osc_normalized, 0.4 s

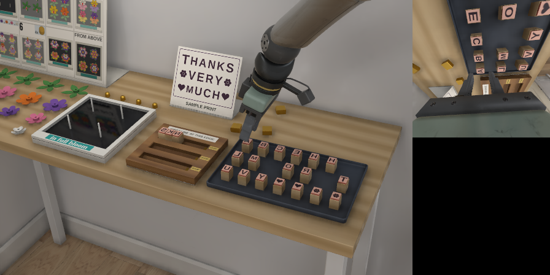R 605 -213 61, 30 0 -95, -1 100 0, 35. Base. Camera 205 720 705, 40 -74 -55, -89 -45 -4

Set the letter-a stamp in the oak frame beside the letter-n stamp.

[-0.002, -0.001, -0.022, 0.000, 0.000, 0.000, 0.36, 0.000, 0.000, 0.000]
